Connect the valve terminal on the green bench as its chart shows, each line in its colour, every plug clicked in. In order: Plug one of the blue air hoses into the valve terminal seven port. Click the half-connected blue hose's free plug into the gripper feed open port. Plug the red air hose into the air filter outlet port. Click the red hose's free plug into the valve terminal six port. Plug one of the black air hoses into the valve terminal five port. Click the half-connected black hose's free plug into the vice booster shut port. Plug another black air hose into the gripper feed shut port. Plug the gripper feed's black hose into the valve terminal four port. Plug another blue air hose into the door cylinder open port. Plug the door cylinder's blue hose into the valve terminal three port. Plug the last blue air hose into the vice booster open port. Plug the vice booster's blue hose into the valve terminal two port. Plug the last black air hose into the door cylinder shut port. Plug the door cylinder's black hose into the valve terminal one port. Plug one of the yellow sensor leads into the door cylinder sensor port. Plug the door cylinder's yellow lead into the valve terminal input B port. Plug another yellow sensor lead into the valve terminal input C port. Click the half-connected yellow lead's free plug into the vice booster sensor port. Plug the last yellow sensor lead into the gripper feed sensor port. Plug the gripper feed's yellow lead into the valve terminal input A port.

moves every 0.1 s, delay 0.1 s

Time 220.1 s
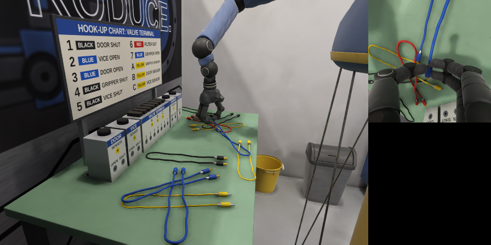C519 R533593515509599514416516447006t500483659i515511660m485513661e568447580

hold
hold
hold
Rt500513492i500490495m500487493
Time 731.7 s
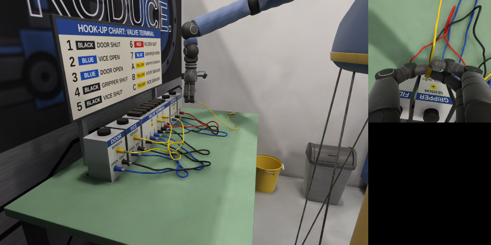C519 R506576545501600500482500402004t500485658i515512660m485511661e595448593

R481526494t500516490i500486493m500484491
R486519503t500518488i500485491m500482489
R488509504t500520487i500483490m500481488
R492501502t500521486i500483490m500480488
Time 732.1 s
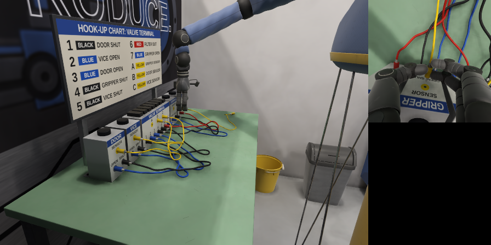C519 R498586542502600500485500401004t500485658i515512660m485511661e584453588

Rt500519488i500485492m500482489
Rt500516491i500488494m500485492
hold
Rm500485491
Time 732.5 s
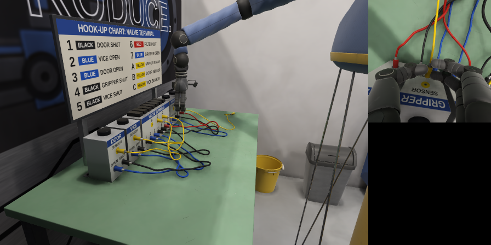C519 R495586543501600500485500401004t500485658i515512660m485511661e583454587

hold
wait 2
R498496499500501499500
R495494500500501498500e489497495
R495496500e489497495
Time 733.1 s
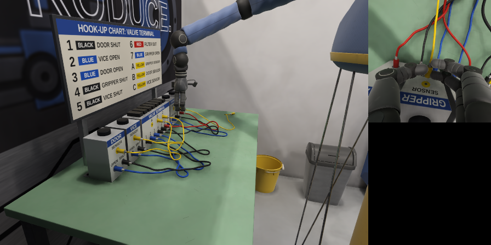C519 R495586543502600500484500401004t500485659i515512660m485511661e582454587

R496499500500500499500e495502497
R498501500e495503497
R498500500e495502497
R498499499e497503498
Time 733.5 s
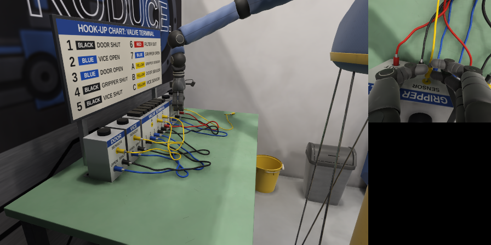C519 R493586544503600499484500401004t500485659i515512660m485511661e579453586

R498498500
R497499501
R496498501t500517489i500486492m500483490
Rt500519488i500484491m500482489
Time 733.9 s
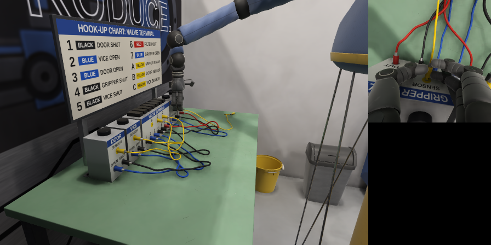C519 R492586544503600499484500401004t500486659i515512660m485512661e579454585

R498498500t500521486i500483490m500480488
R499499500t500522485i500482489m500479487
hold
hold
